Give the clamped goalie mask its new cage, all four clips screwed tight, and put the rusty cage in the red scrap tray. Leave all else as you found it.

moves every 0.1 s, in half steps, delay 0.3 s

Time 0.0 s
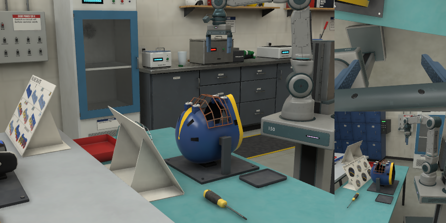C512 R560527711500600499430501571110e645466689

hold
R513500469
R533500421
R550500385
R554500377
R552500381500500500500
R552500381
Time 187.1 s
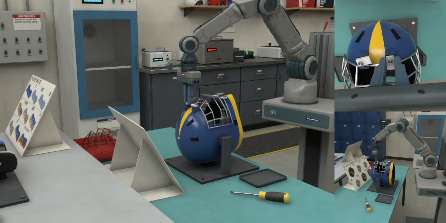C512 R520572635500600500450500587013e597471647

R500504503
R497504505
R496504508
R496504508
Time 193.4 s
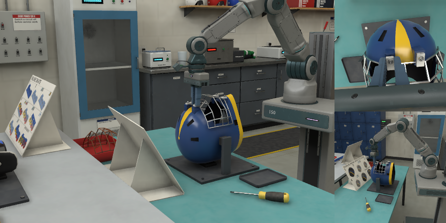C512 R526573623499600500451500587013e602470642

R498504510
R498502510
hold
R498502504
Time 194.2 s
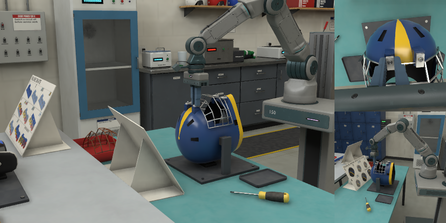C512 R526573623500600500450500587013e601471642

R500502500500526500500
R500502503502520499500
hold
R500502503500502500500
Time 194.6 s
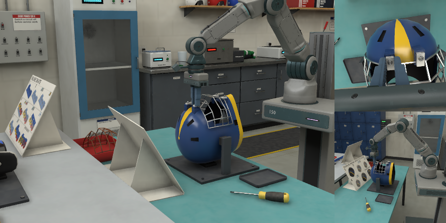C512 R526573623500600500459500591013e601471642

hold
hold
R500502503500486500490
R500502503500474500500
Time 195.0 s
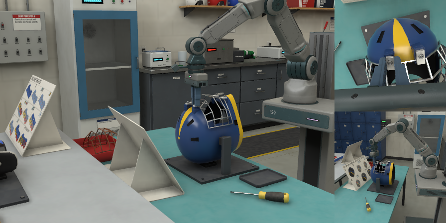C512 R526573623500600500461500592014e602471641

R500502503500480500500
R498502501503492500510
R500502500501498502507
R502498499
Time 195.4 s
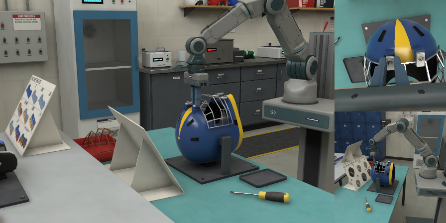C512 R526573623500600499451501587013e601471642

R500482500
R503468497500498500528
R520458481503486503500
R540460461505470509500
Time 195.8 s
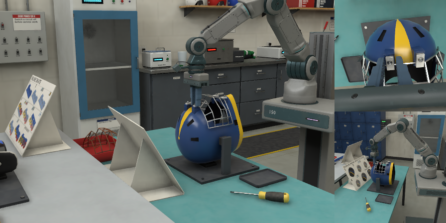C512 R526571624500600500450500587024e602470643

R553484448507460512500
R559516443510456512500
R564546433513446513500
R575566425516434516500
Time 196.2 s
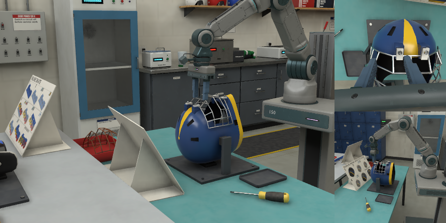C512 R533565617494600502435494576048e610465643

R580578421520430517500e547516438
R577580423524432516500e549528425
R574578426524436514500e548538423
R569576430525440511500
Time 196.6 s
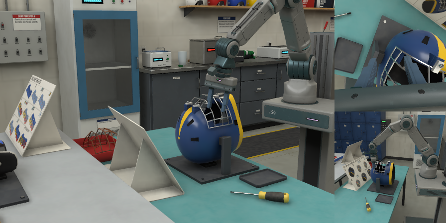C512 R550580599479597509408477532048e619466634

R569572432527442511500
R567572431527442511500
R570574431529444510500
R569572432533446509500
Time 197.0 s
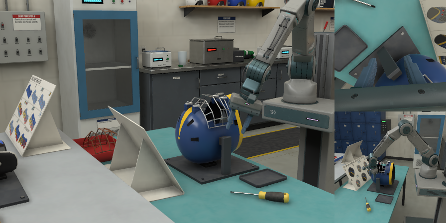C512 R563594586467593515406468490048e630475617

R569572432535446507500
R567572431536446506500
R569572432539448506500
R567570434539450506500
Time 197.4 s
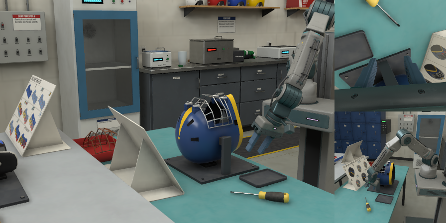C512 R580612570453586521424473441048e642490603

R563566438538454505500
R553556445534460503500
R537540464523474502500
R522522479511486501500
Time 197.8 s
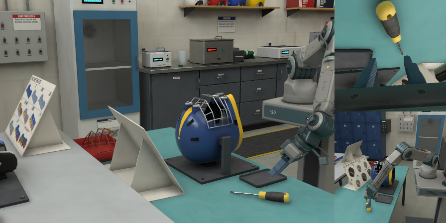C512 R592625558443578525448489415048e651510593

R508508491506494501500
hold
hold
hold
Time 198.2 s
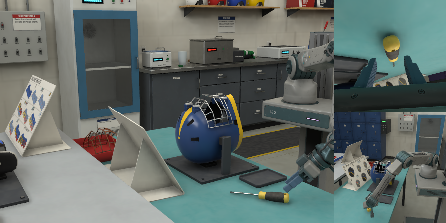C512 R598630552438574527460500408048e654519590

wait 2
R481526505499500498494
R464552509
R465556511
R481540505
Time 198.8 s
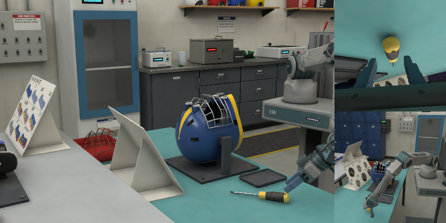C512 R597631552438574527460500408048e653521590

R494520502
R497506503500500500492
R498500501
R500500500500500500492
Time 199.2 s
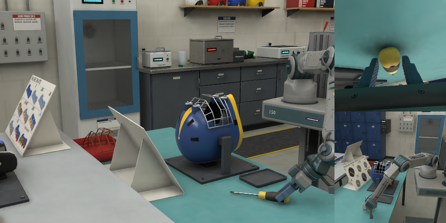C512 R592641554439574527460500408042e650528589

R500500500
R502492499497500497492
R510450497490500475500
R519404495479500450500
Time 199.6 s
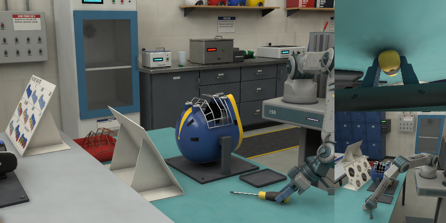C512 R591641554439574527460500408033e650528589

R515376496470500429500e378326575
R506374501466500419500e357348600
R489384506464500413500e345390614
R473396512463498411500e343436615
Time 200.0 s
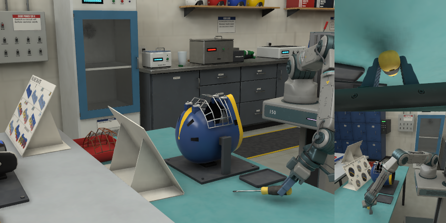C512 R594629553459589518460500408033e635503597

R457420517461498413500e344488604
R449440519462500414500e345532595
R449466519467500426500
R450490518474500441500
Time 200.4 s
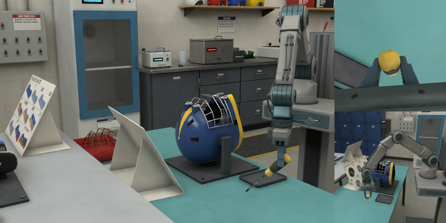C512 R591606555519598492460500408033e604488620

R460510518481500458500
R467522514487500472500
R482518510493500485500
R493514504
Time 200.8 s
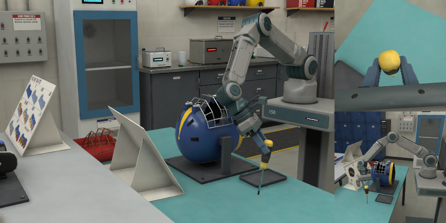C512 R580601559564572472460500408033e580502633

R487518506510500525500
R469524513524500553500
R472526513530500571500
R488522505533502574500
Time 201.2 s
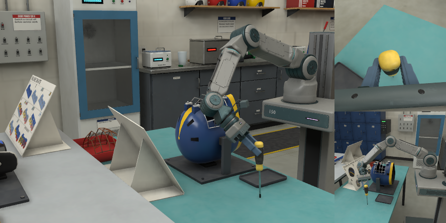C512 R577602560568567470460500408033e578506634

R516516492533502577500
R536512483531500575500
R533510486521500553500
R513510494
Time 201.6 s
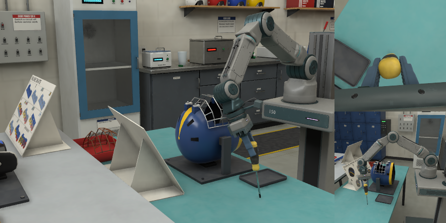C512 R574604562523597490460500408032e598489623

hold
R493510504
R497508503501500502490
R496474517503498503500
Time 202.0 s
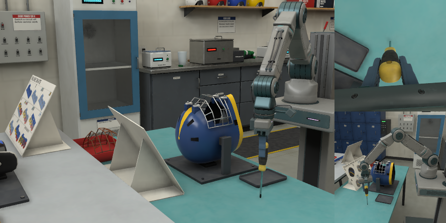C512 R578604560501600499460500408032e614486615

R491428539501492502500
R487394560498488501500
R484394578500486500500
R481402583501484502500
